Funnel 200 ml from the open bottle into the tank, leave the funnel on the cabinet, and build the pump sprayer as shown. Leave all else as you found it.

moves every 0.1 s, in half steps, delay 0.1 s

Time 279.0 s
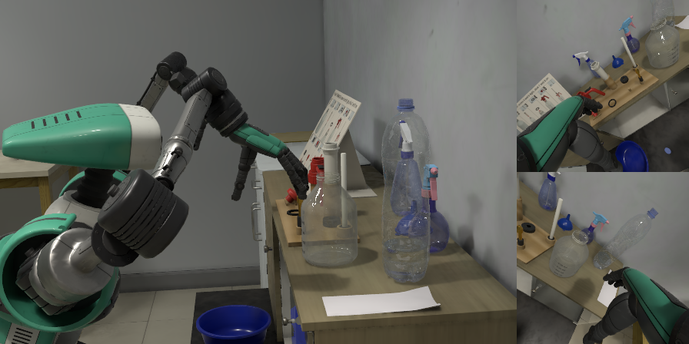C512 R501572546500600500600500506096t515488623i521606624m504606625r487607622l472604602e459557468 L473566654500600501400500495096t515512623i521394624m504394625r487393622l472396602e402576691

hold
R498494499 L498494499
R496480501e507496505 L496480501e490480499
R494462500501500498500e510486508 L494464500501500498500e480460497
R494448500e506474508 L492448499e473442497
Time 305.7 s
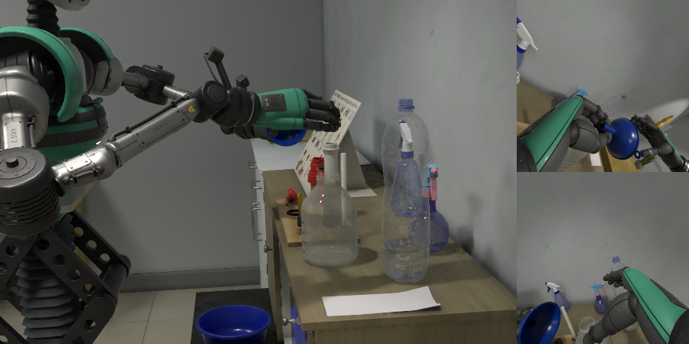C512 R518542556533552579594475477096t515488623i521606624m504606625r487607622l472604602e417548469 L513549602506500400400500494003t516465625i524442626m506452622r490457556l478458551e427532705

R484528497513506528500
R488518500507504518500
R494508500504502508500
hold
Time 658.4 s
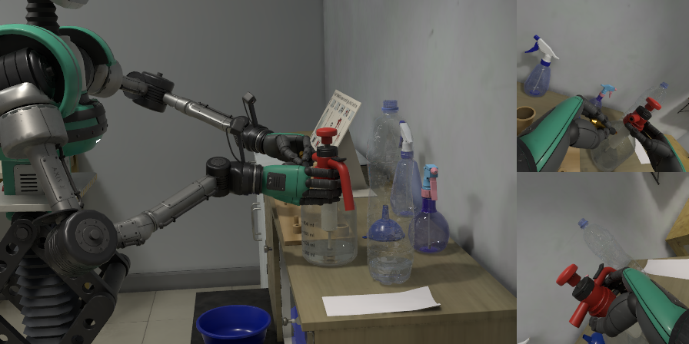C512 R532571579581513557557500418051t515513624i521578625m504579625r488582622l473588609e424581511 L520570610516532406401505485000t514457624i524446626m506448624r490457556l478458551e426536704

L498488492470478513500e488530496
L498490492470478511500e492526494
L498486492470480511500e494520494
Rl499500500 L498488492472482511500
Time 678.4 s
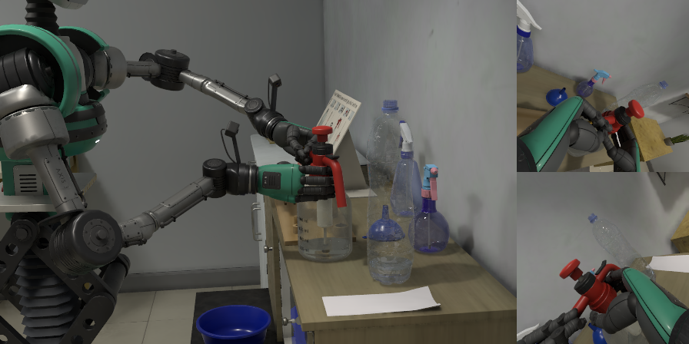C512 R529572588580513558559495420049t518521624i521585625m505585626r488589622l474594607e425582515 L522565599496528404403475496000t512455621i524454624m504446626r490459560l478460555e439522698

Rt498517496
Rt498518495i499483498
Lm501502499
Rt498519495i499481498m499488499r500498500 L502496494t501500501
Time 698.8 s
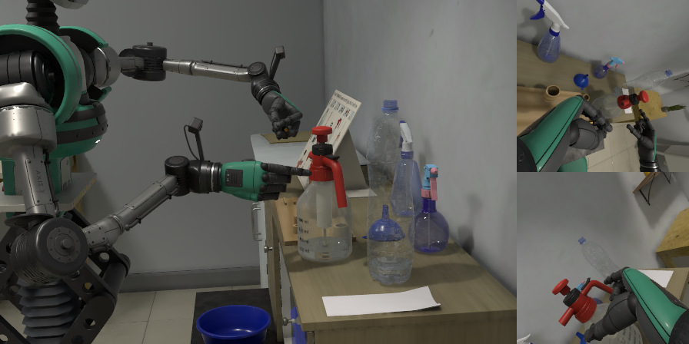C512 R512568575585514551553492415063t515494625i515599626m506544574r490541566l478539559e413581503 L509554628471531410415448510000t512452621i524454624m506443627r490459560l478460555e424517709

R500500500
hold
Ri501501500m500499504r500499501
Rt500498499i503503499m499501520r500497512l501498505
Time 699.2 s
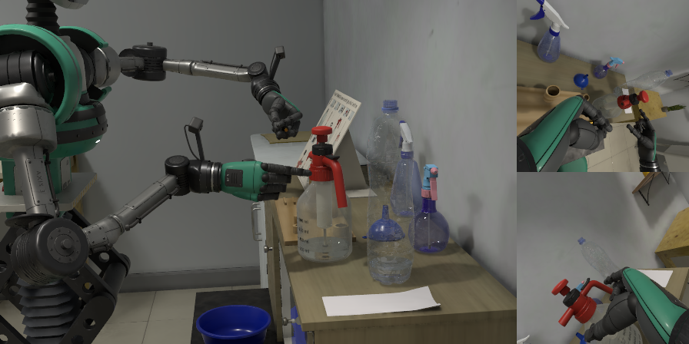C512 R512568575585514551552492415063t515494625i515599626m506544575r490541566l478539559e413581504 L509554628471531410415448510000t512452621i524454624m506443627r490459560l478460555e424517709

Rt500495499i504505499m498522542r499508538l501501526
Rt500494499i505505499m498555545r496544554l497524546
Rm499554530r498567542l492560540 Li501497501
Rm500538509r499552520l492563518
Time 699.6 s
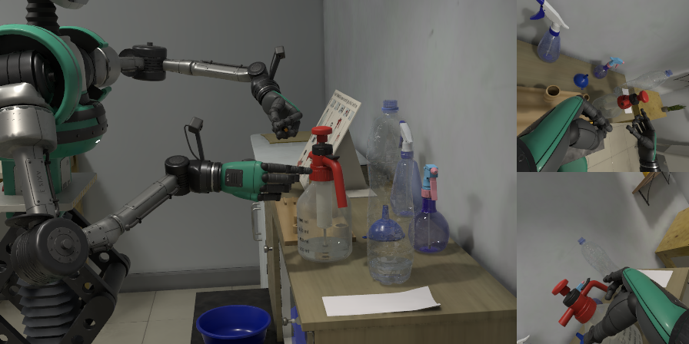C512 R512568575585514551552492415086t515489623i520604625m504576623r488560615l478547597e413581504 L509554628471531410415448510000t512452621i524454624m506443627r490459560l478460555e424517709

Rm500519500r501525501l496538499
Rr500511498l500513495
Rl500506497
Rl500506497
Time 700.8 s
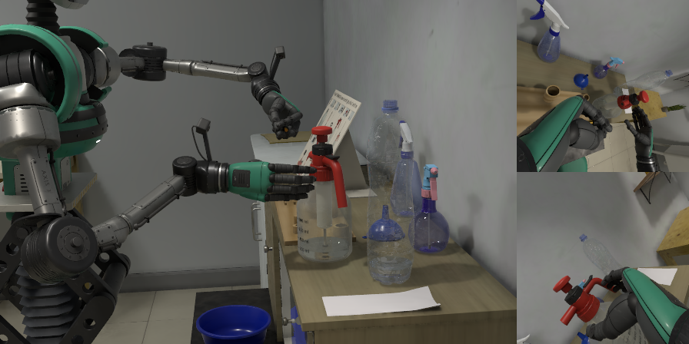C512 R516569577585514551552492415078t515500624i521592626m504594625r488593622l472597606e416582506 L509554628471531410415448510000t512452621i524454624m506442627r490459560l478460555e424517709

R516504509i500499500
R520506513 L504506488502494496500
R529508517 L509514474502488490500
R535508521 L513522462503484484500
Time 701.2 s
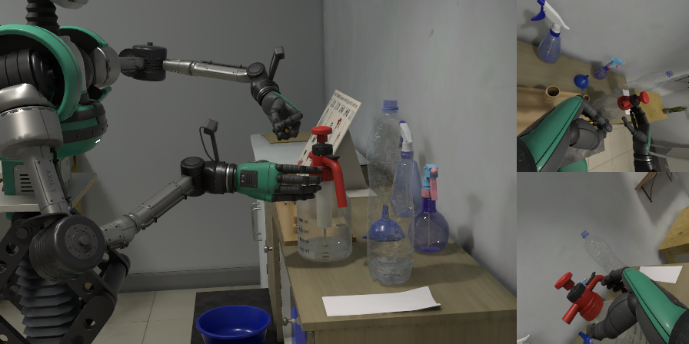C512 R520570580585514551552492415076t515501624i521592626m504593625r488593622l472594607e419582509 L509555627474532409414450507000t512452621i524454624m506442627r490459560l478460555e424517709

R537508521 L513524458503480482500
R535508519 L513524458503480482500
R531508517t500502500i500501500m500499500r500499500 L513524458501480482500
R520504513t500507500i500495500m500493500r500493500l500495502 L511522458501482482500
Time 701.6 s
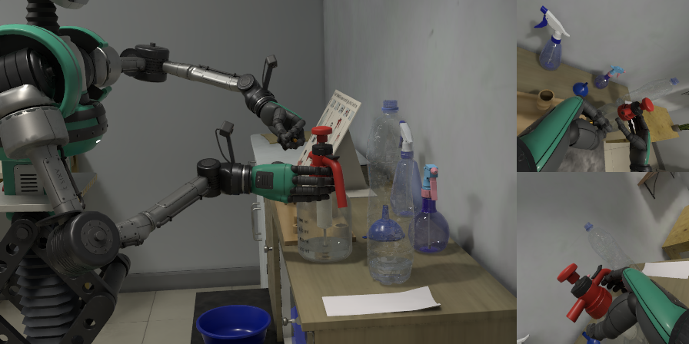C512 R528572585585514551552492415076t515501624i521592626m504593625r488593622l472594607e424582515 L513560618490536407408461495000t512452621i524454624m506442627r490459560l478460555e425517708

R508500504t500513500i500490500m500488500r500488500l500490502 L511520460503482484500
Rt500512500i500490500m500488500r500488500l500490502 L507514462502488488500e537448475
Rt500505500i500490500m500495500r500495500l500498501e500500496 L505506468500494494500e525482483
Rt500498500i500496500m500495500r500495500l500503500 L505504478500496496500e510518494
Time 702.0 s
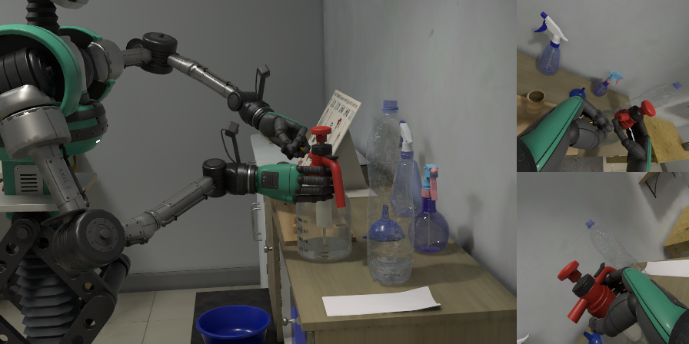C512 R529572586585514551552492415055t515512624i521583626m504581625r488582622l472586609e425582517 L516564610503538408405471485000t512452621i524454624m506442627r490459560l478460555e431511704

Ri500496500r499500500 L509504484e506532498
Rt500513499i500494499m500496499r500498500 L509500484
Rt502530495i500486498m500493499r500496499 L509498480500498500500
Rt503540490i500481496m500490498r500494499l500499500 L507498478
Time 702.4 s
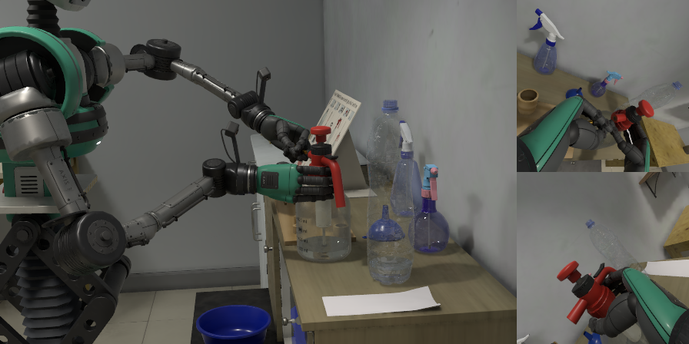C512 R529572586585514551552492415052t515512624i521579626m504579625r487581622l472590609e426583517 L518564606505538408405472484000t512452621i524454624m506442627r490459560l478460555e434515703

Rt502534492i500483497m500491498 L507500478
Rt502530493m500489498r500495500 L505498484
Rt501525495i499486498m500490498r500496500l500499500 L502500492
Rt501520497i499489499m500493499r500498500 L500500498
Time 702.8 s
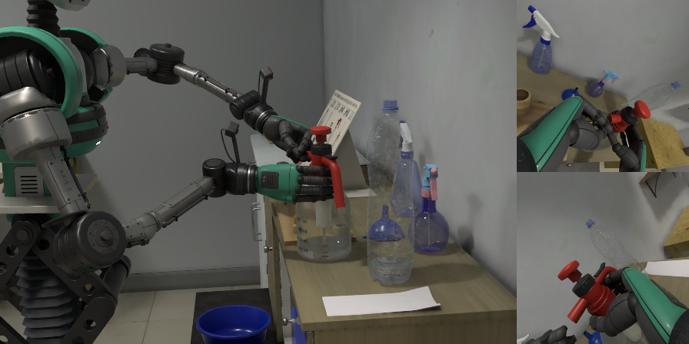C512 R529572586585514551552492415049t516514624i521578625m504578625r487581621l473588609e426583517 L519564602506538408406472483000t512452621i524454624m506442627r490459560l478460555e436518701

Rt500515498i500492499m500495499
Rt500511498i500494499m501496499
Rt500509499i500495499r500499500
R500500500t500509499r500498500
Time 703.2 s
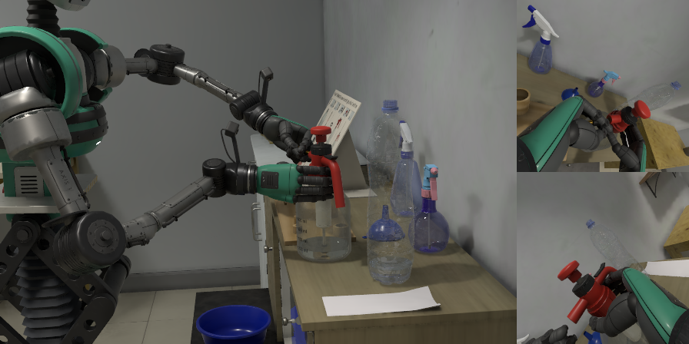C512 R529572586585514551552492415051t515513624i521578625m504578625r487581621l473587609e426583517 L519564602506538408405472483000t512452621i524454624m506442627r490459560l478460555e436518701

Rt500513499i500493499m500495499
Rt501518498i500491499m500494499r500497500l500499500
Rt501520497i500490499
hold
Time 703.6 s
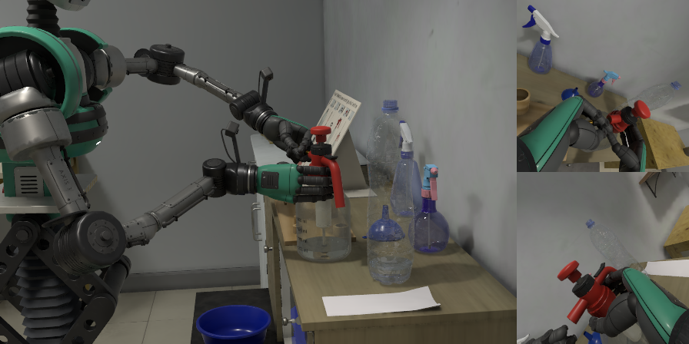C512 R530572586585514551552492415050t515513624i521578625m504578625r488580622l473587609e426583517 L519564602506538408405472483000t512452621i524454624m506442627r490459560l478460555e436518701

Rt501519498 L500500502
hold
Rt500517498i500491499
hold
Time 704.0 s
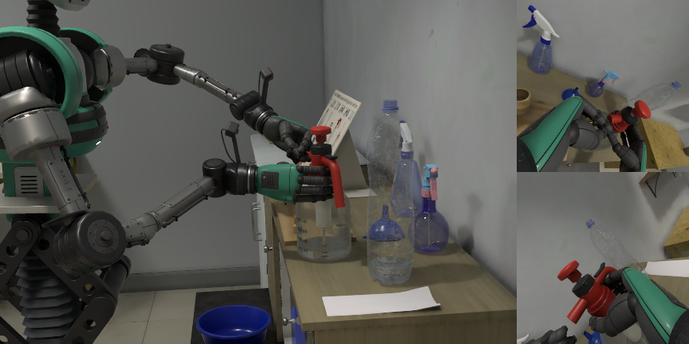C512 R530572586585514551552492415050t516513625i521578625m504578625r488580622l473587609e426583517 L519564603506538408406472483000t512452621i524454624m506442627r490459560l478460555e436518701

hold
Rt500516498i500492499 L498500498502500490500
L496502498507500478500
L496504500509500470500
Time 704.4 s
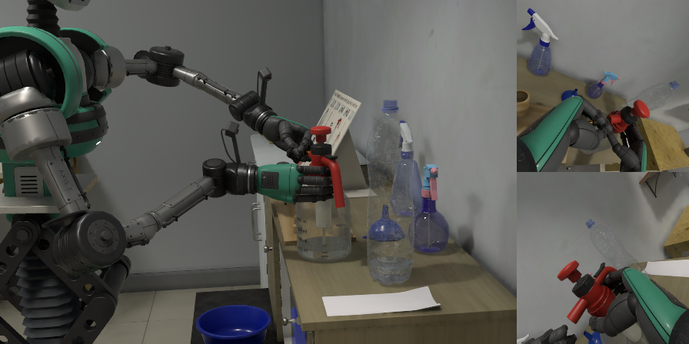C512 R530572586585514551552492415050t516513625i521578625m504578625r488580622l473587609e426583517 L519565602507539408404477483000t512452621i524454624m506442627r490459560l478460555e435520701

Rt500515498 L498502500509500468500
L500504500509500468500
L500504500509500468500
L500502500509500470500
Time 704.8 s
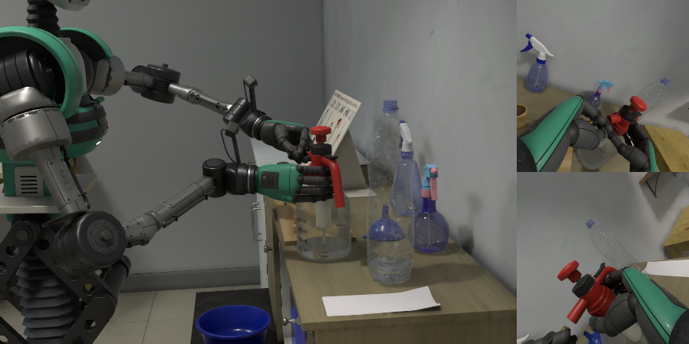C512 R530572586585514551552492415050t515513624i521578625m504578625r488580622l473587609e426583517 L519566602516544411402500482000t512452621i524454624m506442627r490459560l478460555e432531702

L498502500507500474500
L500502500505498484500
hold
hold
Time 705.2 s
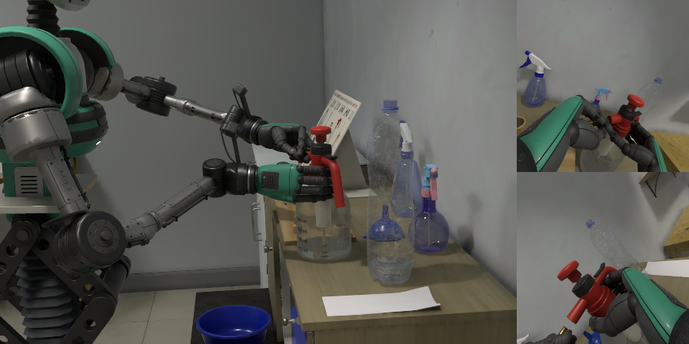C512 R529572586585514551552492415050t515513624i521578625m504578625r488580622l473587609e426583517 L520566603523545414403515482000t512452621i524454624m506442627r490459560l478460555e428539702

hold
hold
L502500498500502500500
L504502494500504500500
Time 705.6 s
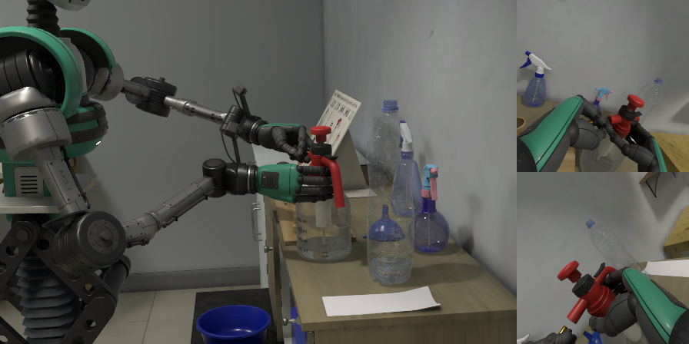C512 R530572586585514551552492415050t515513624i521578625m504578625r488580622l473587609e426583517 L520566603523545414403515482000t512452621i524454624m506442627r490459560l478460555e428540702

L504502492
L502500492
L502500496
hold
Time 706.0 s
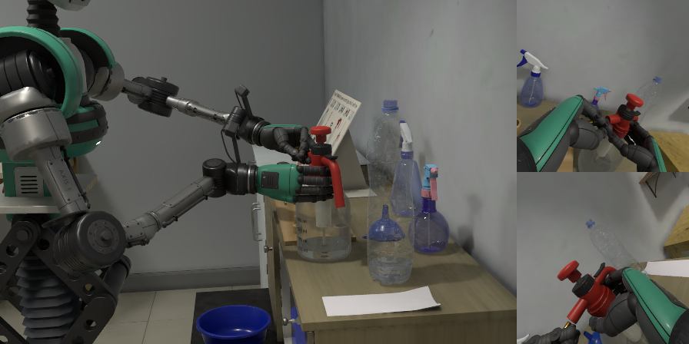C512 R529572586585514551552492415050t515513624i521578625m504578625r488580622l473587609e426583517 L521566601522545413403515483000t512452621i524454624m506442627r490459560l478460555e430540701

hold
hold
hold
L500498498502500502500
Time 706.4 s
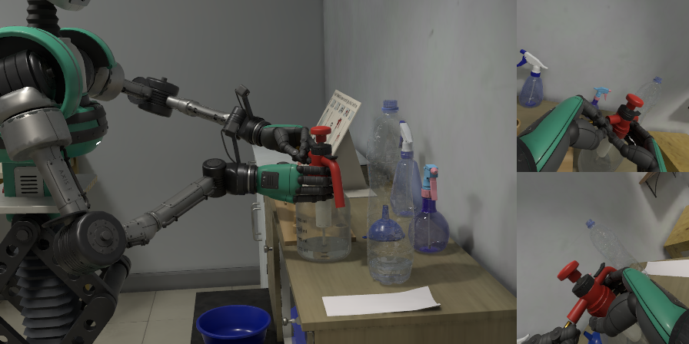C512 R530572586585514551552492415050t515513624i521578625m504578625r488580622l473587609e426583517 L521567601522545413403515483000t512452621i524454624m506442627r490459560l478460555e430540701

hold
L502498496502500500500
L502500494
L502500492
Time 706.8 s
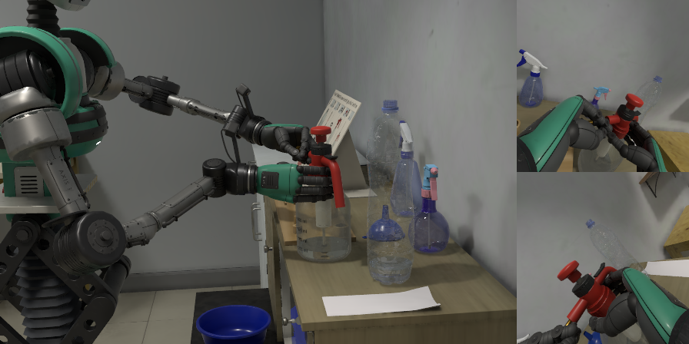C512 R529572586585514551552492415050t515513624i521578625m504578625r488580622l473587609e426583517 L521566601521546414402515483000t512452621i524454624m506442627r490459560l478460555e431539701

R500502502 L500500492
R498504504 L500500492
R498504506 L502500492
R498506508500498500500 L502500492
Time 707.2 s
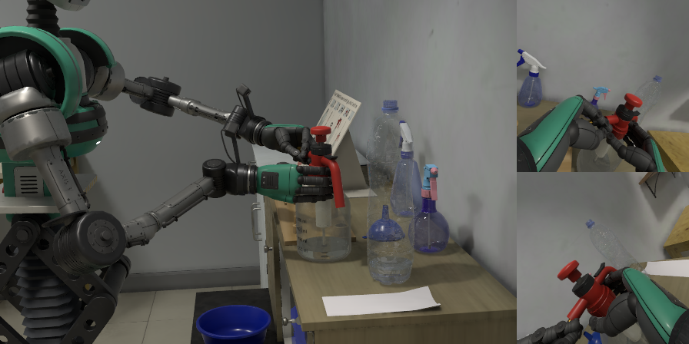C512 R529572586585514551552492415050t516513624i521578625m504578625r488580622l473587609e426583517 L521567599522546414403515483000t512452621i524454624m506443627r490459560l478460555e431540700

R498506510 L502500490
L500500492500502500500
R498506508502498502500t499515498i499489499m500493499l500498500
hold
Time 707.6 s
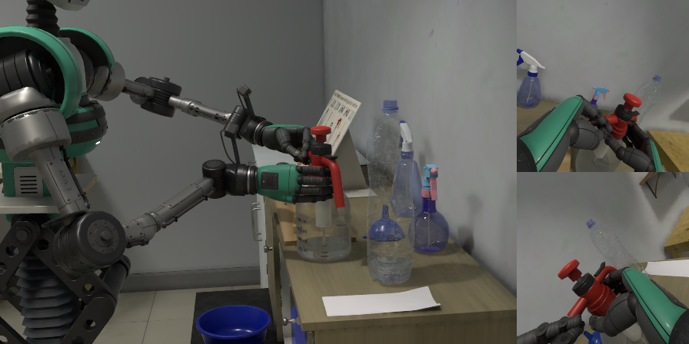C512 R529573586585513551552491415050t516514624i521579625m504579625r488581622l473587609e426583518 L522567599522546414403515483000t512453621i524455624m506443627r490459560l478460555e432540699

hold
R498506510 L500498494
R496506512 L500498492
R496506514502496502500l499497501
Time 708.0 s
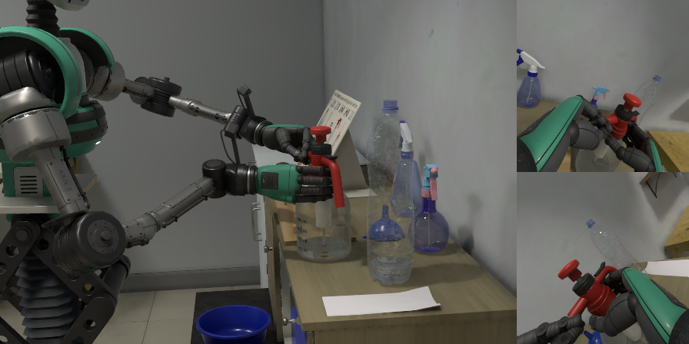C512 R529572586585514551552491415050t516515624i521580626m504579625r488582622l473587609e426583518 L522567599522546414403515483000t512453621i523455624m506443627r490459560l478460555e432540699

R496506514 L500498492
R495508516e500494502 L500498490
R495508518502496500500 L500498488
Rt499513498r499497500l500497501
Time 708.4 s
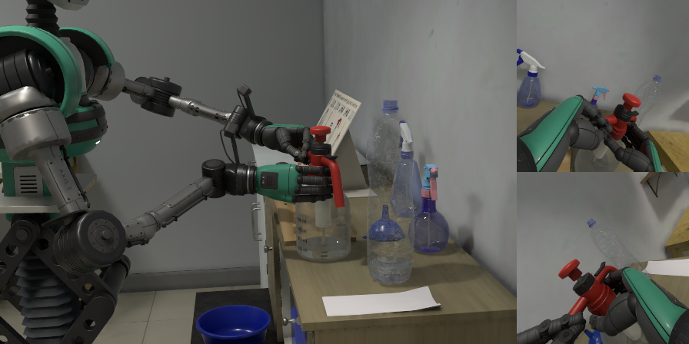C512 R529572587585514551553491415050t516516624i521580626m504580626r488582622l473588609e426583518 L522566598522547414403515483000t512453621i523455624m506444627r490459560l478460555e432540699

hold
Rt499514498i500486498m500490498
Rt498515498l499497501
Ri500485498
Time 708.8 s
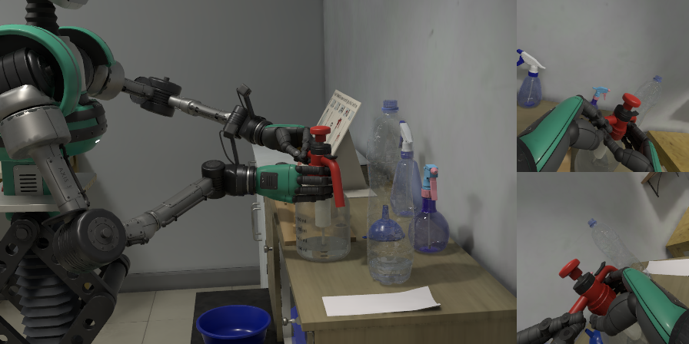C512 R529573587584513552553491416050t516516624i521581626m504581626r488583622l474588609e426582517 L522566599522546414403515483000t511453621i523456623m506444626r490459560l478460555e432540699

hold
hold
R495508516 L500500486
R495508518502496502500 L501500484
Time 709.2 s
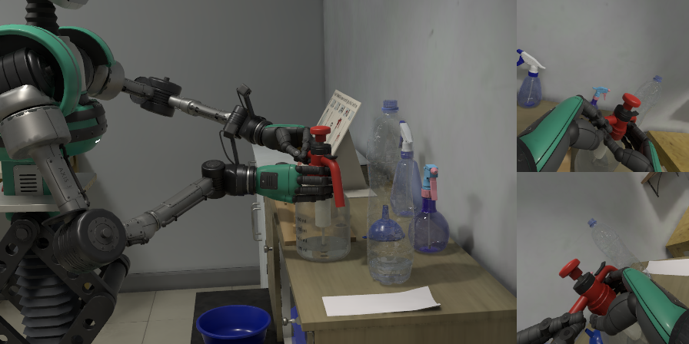C512 R529573588584513552553491416050t516517624i521581626m504581626r488584622l473589609e426582517 L522566599522546414403515483000t511453621i523456623m506444626r490459560l478460555e432540699

R495508520t500515497i499487498m500491498r500498500l499498501
R495508522 L501498482
R495508522504494502500 L501498480
R493508524t500516497i500483499r500497500l500497501 Lt501500500
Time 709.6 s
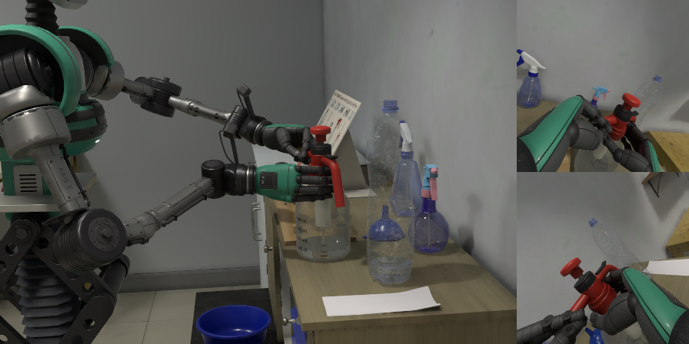C512 R529573588584514552553490416050t517519624i521584625m504584626r488586622l473591608e426582518 L522566598523547414403515482000t511453621i523456623m506444626r490459560l478460555e432540699

R493510524t500518496i500481498m500487498r500497500 L501500480
R493510526504494502500t500520496i500479498m500486498 L501500478
R493510528t500522495i499477498m500484498 Li503494502
R493510528504492502500t500521494i499476497r499496500 L501500478
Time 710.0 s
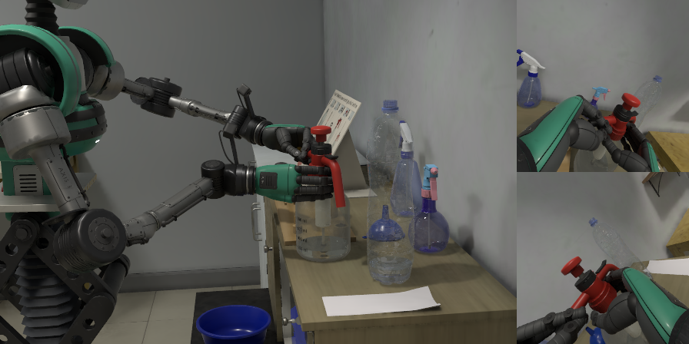C512 R528573589584514552554490416049t517522624i521586625m504585626r488588622l474593608e426582518 L522566598523547415403515482000t511454621i523457623m506445626r490459560l478460555e432540698

R493510528i499476497r499496500l499495502 Lt501499500i503493503m500504499
Rr499496500l499499500
hold
Rt500518495i499476497r500496500l499497501
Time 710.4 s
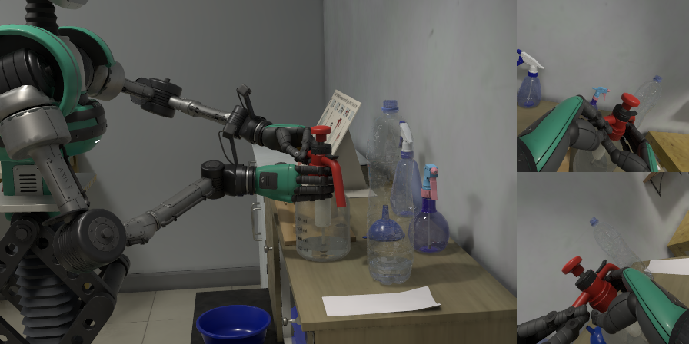C512 R528573589584513553554490417048t517523623i521587625m504586626r488589621l474595607e426582518 L522566598523547415403515482000t511455622i523457623m505445626r490459560l478460555e432540698

L501498480t500499499
hold
Rt500516496i500477498m500484497 Lm501504498
R495508518504496502500 L500500486t501499500
